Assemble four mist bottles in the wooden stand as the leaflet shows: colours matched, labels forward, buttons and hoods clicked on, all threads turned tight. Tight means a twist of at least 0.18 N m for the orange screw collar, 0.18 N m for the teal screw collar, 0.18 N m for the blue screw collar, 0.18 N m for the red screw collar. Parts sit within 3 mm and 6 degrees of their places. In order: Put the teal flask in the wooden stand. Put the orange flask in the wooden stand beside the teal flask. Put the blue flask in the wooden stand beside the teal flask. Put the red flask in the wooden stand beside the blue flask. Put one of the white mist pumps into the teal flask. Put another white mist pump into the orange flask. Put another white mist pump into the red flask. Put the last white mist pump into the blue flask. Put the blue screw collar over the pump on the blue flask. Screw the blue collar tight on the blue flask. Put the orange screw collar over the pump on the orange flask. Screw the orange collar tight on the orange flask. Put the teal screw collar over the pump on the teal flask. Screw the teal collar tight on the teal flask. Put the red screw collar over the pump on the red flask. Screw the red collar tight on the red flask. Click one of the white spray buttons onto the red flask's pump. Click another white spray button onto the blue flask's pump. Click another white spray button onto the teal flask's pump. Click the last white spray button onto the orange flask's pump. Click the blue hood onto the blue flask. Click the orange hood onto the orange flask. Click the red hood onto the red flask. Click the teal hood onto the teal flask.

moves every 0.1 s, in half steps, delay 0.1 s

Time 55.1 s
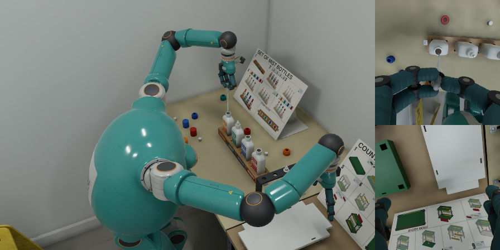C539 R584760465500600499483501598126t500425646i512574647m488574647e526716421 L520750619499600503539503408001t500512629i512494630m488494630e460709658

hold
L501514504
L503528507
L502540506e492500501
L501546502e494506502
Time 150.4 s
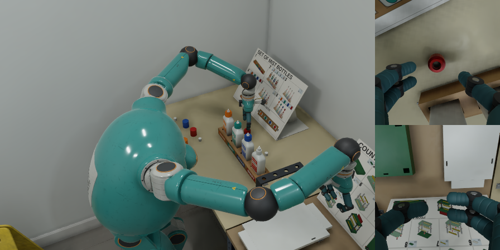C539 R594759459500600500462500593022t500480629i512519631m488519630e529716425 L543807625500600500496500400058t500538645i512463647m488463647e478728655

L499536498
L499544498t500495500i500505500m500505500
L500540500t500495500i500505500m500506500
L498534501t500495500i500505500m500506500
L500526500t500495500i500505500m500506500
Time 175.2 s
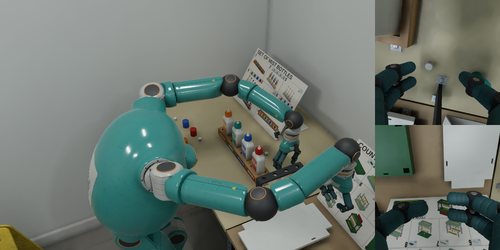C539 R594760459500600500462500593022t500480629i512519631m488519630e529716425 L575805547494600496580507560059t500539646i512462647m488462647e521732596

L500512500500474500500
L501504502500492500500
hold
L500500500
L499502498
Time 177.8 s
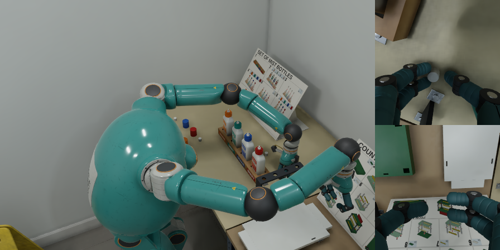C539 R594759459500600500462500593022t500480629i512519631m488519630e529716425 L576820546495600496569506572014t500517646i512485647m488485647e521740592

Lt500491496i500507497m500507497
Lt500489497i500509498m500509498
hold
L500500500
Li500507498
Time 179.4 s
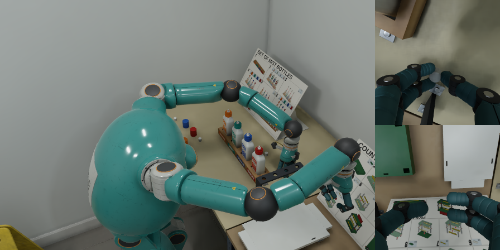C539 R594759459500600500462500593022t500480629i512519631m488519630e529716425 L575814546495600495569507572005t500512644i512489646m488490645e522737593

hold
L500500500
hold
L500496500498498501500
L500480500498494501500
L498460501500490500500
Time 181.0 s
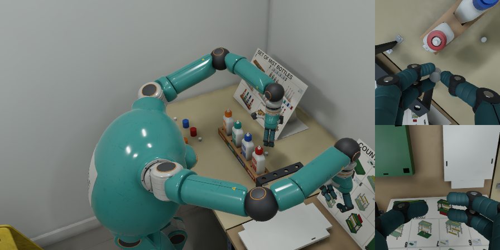C539 R594759459500600500462500593022t500480629i512519631m488519630e529716425 L554772552498600493534507594005t500512644i512489646m488490645e511708616

L456478513501484502500
L472494506501488502500
L486502503499492503500
hold
hold
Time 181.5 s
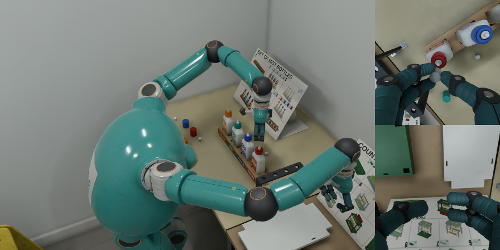C539 R594759459500600500462500593022t500480629i512519631m488519630e529716425 L547769555498600493524508597005t500512644i512489646m488490645e507705621

Li500508497m500504499
L500504500
L503516501
L503530501e505506496
L501534502
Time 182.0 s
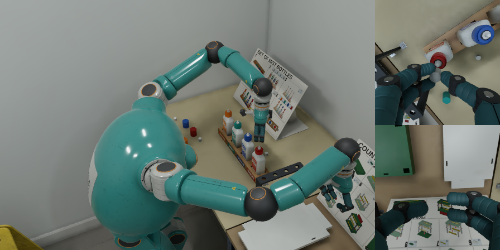C539 R594759459500600500462500593022t500480629i512519631m488519630e529716425 L547773555497600493524507597005t500512644i512489646m488490646e508706621

L500528500
L500520500
L500512500501506497500
L502506499499530498500
L502506499500554500500
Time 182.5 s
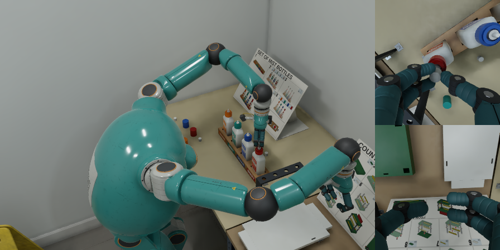C539 R594759459500600500462500593022t500480629i512519631m488519630e529716425 L547777555498600493529507596005t500512644i512489646m488490646e508708621

L504508499500566500500
L501510497500564500500
L502510499500540500500
L500514500500516500500
L500516500
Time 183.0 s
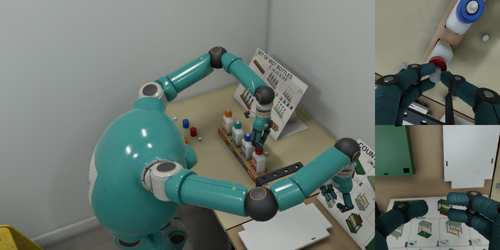C539 R594759459500600500462500593022t500480629i512519631m488519630e529716425 L548779554495600495569508572005t500512644i512489646m488490646e510712620

L500516500
L500516500
L500514500
L498506501
L498500501
L500492500
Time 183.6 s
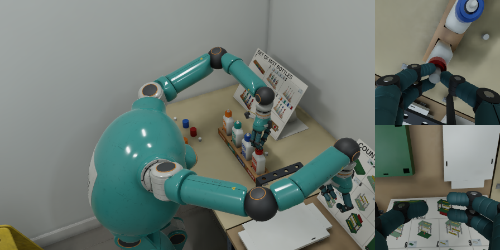C539 R594760459500600500462500593022t500480629i512519631m488519630e529716425 L548780554495600495570508571004t500511643i512489645m488490646e510713620

L500486500
L500486500
hold
hold
Lt500494498m500505498
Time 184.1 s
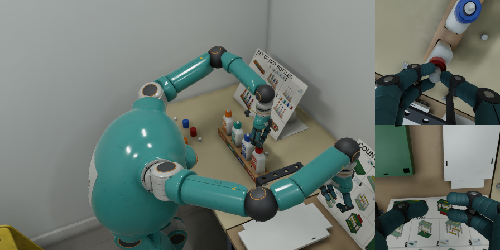C539 R594759459500600500462500593022t500480629i512519631m488519630e529716425 L548777554495600495570508571005t500511644i512489646m488490646e510712620

L500500500500498500500
L500504500500488500500t500495498i500506497m500504498
L500506500500482500500t500495499i500506498
L498510501500486500500t500496499m500503499
L498512501i500505498
L500510500
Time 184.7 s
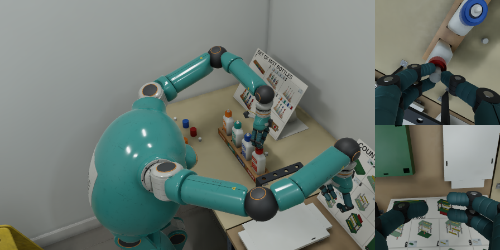C539 R594759459500600500462500593022t500480629i512519631m488519630e529716425 L548779554495600494563507578005t500512644i512489646m488490646e510712620

Lm500503499
hold
Lt500497499
Li500504498m500502499
Lt500499500i500501500m500501500
L501502502500502500500t500501500i500499500m500499500
L501500502t500502500i500498500m500498500
L500494500t500504500i500497500m500496500
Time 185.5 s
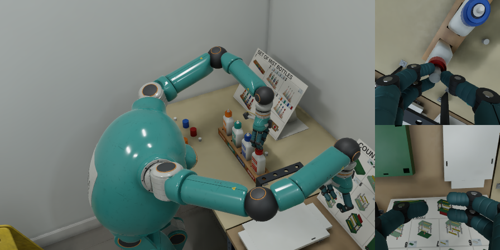C539 R594759459500600500462500593022t500480629i512519631m488519630e529716425 L548779554495600494563507578006t500512645i512488646m488489646e510712620

L500476500500502500500t500505500i500496500m500495500
L501462504500510500500t500513500i500487500m500485500
L508460521500530500500t500518501i500482501m500481501
L518466540500550500500
L531482563500564500500i500490500m500490500
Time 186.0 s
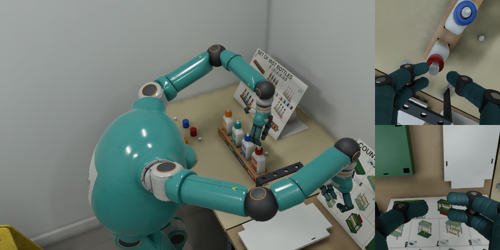C539 R594759459500600500462500593022t500480629i512519631m488519630e529716425 L549772557495600495574507567036t500527645i512474646m488474647e508710622

L537500580500572500500t500504500
L538522582502576499500i500498500e492520523
L535540572502578499500e496524517
L526562556502580499500e501534513
L518578542500580500500
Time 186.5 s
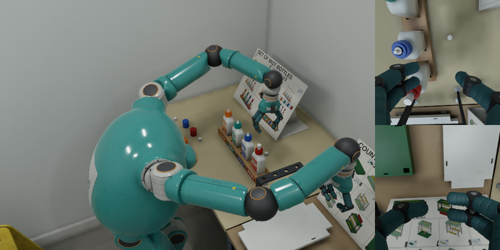C539 R594759459500600500462500593022t500480629i512519631m488519630e529716425 L558776577492600500600508505049t500534645i512467647m488467647e507716627

L513586529500578500500
L508590521500574500500
L504584511499566498500
L502572506501554497500
L501560502501544497500
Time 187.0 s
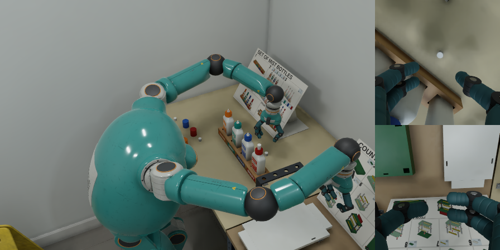C539 R594759459500600500462500593022t500480629i512519631m488519630e529716425 L561799583493600504581508442050t500534645i512467647m488467647e508728628

L501550502500534500500
L501528502500520500500
hold
L499500498
hold
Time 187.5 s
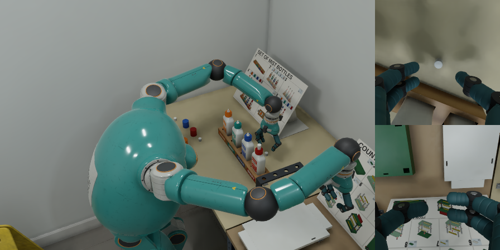C539 R594759459500600500462500593022t500480629i512519631m488519630e529716425 L561808584495600506567508426050t500534645i512467647m488467647e509732628

L500500500
hold
L500510500t500492500i500509500m500508500
L500526500t500488500i500512500m500512500
L500540500t500488500i500512500m500512500
L500544500t500488500i500512500m500512500
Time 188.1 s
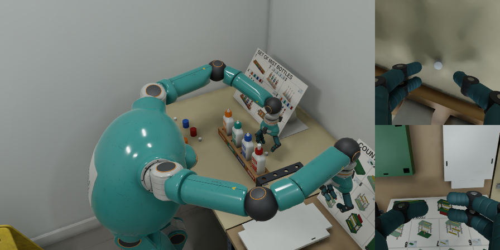C539 R594759459500600500462500593022t500480629i512519631m488519630e529716425 L561811584495600505567508426034t500526645i512475647m488475647e509735627

L498538501t500488500i500512500m500512500
L500530500t500498499i500502499m500502499
L500522500t500495498i500505498m500505498
L500512500t500499500i500501500m500502500
L500506500t500495500i500504500m500504500
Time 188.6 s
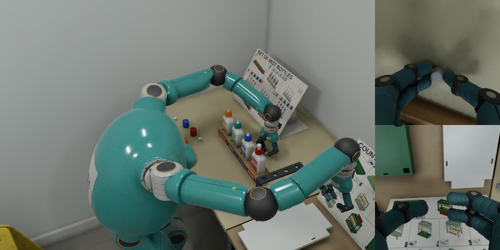C539 R594759459500600500462500593022t500480629i512519631m488519630e529716425 L561819584495600506567508426015t500516645i512485646m488484646e509739627

Lt500493498i500506499m500505499
Lt500499500i500502500m500502500
Lm500501500
Lt500497499i500503499m500504499
Lt500492497i500506498m500507498
hold
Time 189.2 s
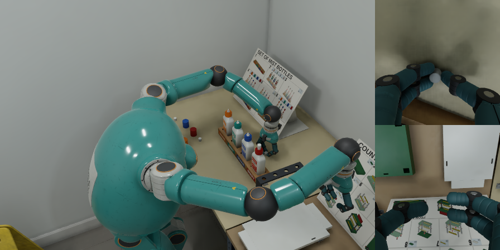C539 R594759459500600500462500593022t500480629i512519631m488519630e529716425 L561820584495600505567507426008t500513645i512488646m488487646e509739627

L500488500t500492497i500506498m500507498
L500466500t500492497
L499440498m500507497
L497420499500502500500t500492497i500506498e495452508
L496406500500504500500e493444509
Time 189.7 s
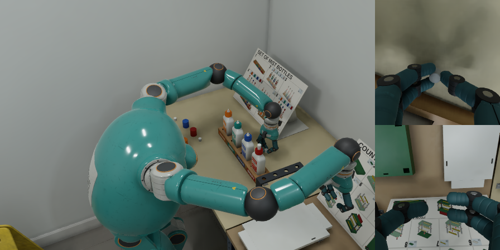C539 R594759459500600500462500593022t500480629i512519631m488519630e529716425 L561813583495600505567507426005t500511644i512489646m488488646e509735628

L493398498e490444508
L487396494500502500500
L479394491500504500500
L464402486499504503500
L452408480499504503500
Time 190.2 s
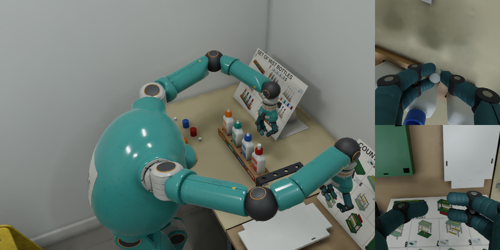C539 R594759459500600500462500593022t500480629i512519631m488519630e529716425 L557783582496600505564507424005t500511645i512490646m488489646e505718631

L439426476
L432446473501502502500
L437470475501502502500
L455492483500502500500
L477506492
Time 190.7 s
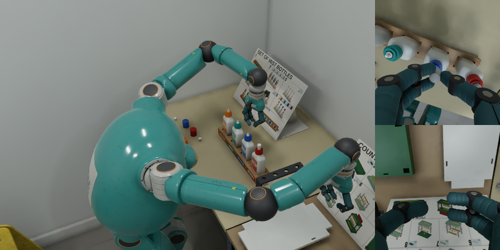C539 R594759459500600500462500593022t500480629i512519631m488519630e529716426 L542768576496600506563507422005t500511645i512490646m488489646e500711634

L492506497
hold
hold
L499516498e502502499
L497534499e504508499
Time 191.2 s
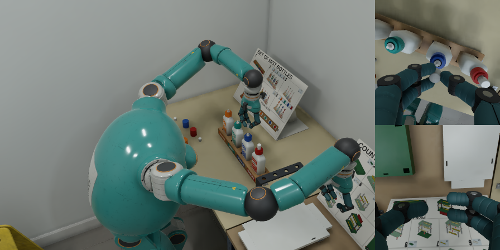C539 R594759459500600500462500593022t500480629i512519631m488519630e529716425 L539769575496600505562507422005t500511645i512490646m488489646e500711634

L497536499
L500528500
L500520500
L500512500500506500500
L499508498500530500500
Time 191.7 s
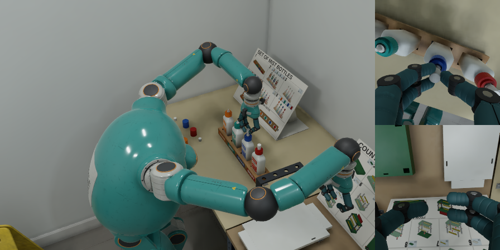C539 R594759459500600500462500593022t500480629i512519631m488519630e529716425 L538777575495600505562507422005t500511645i512490646m488489646e501714635

L499506498500556500500
L497506499500568500500
L497508499500564500500
L498512501500540500500
L500514500
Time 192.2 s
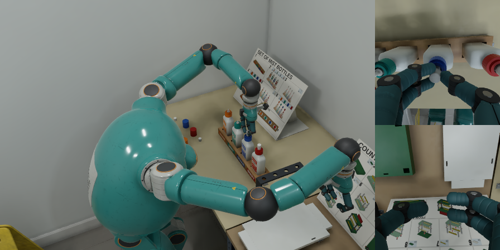C539 R594759459500600500462500593022t500480629i512519631m488519630e529716425 L538779575498600507517507402005t500511645i512489646m488489646e501717635

L500516500
L500516500
hold
hold
L498508501
L498500501
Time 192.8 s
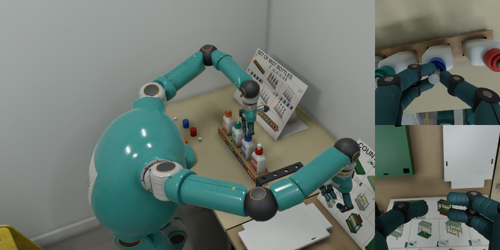C539 R594759459500600500462500593022t500480629i512519631m488519630e529716425 L538780574499600507515507401004t500510644i512490646m488488645e501717635

L500492500e497486499
L500486500e497486499
L500486500500500500500
hold
hold
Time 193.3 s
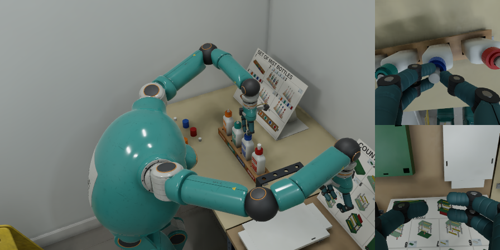C539 R594759459500600500462500593022t500480629i512519631m488519630e529716425 L538778574499600507514507401004t500510644i512490646m488488646e501715635

hold
L501504502500488500500
L501508502500478500500t500494498i500505498m500506498
L501510502500484500500t500495498
L500512500i500504498m500505498
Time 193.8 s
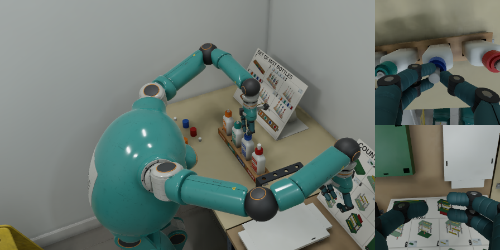C539 R594759459500600500462500593022t500480629i512519631m488519630e529716425 L538778575498600507524507403004t500511644i512490646m488488646e501716635

hold
L500504500i500504499m500505499
Lt500496499
Li500504499
Lt500497499i500503499m500504499
Lt500499499i500501499m500501499
Lt500501500i500499500m500499500
L500500500t500502500i500498500m500498500
L500494500t500503500i500496500m500496500
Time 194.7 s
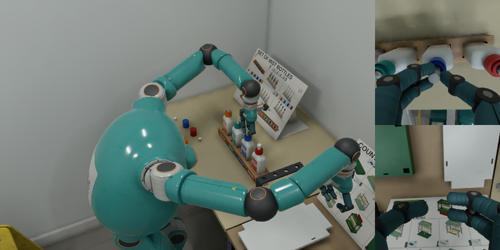C539 R594759459500600500462500593022t500480629i512519631m488519630e529716425 L538779575498600507525507403007t500512644i512488646m488487646e501716635

L500480500t500504500i500495500m500495500
L501464504t500510500i500490500m500491500
L503456525t500509501i500492500m500494500
L504454548
L504460565
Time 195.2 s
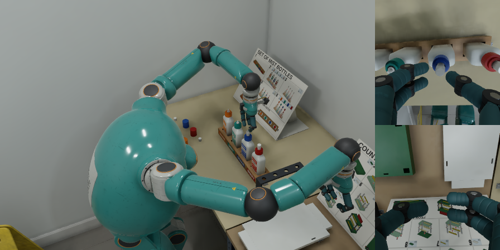C539 R594759459500600500462500593022t500480629i512519631m488519630e529716425 L539770580498600507525507403026t500522645i512479646m488479646e497713638

L504468567
L504486550
L503504529
L501510514
hold
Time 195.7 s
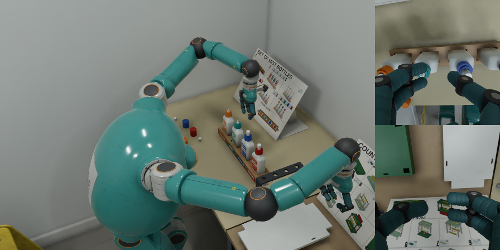C539 R594759459500600500462500593022t500480629i512519631m488519630e529716425 L540767591498600506525507403027t500523645i512478646m488478646e491712643

hold
hold
B499499503
B497497513
B495493528
B492489543
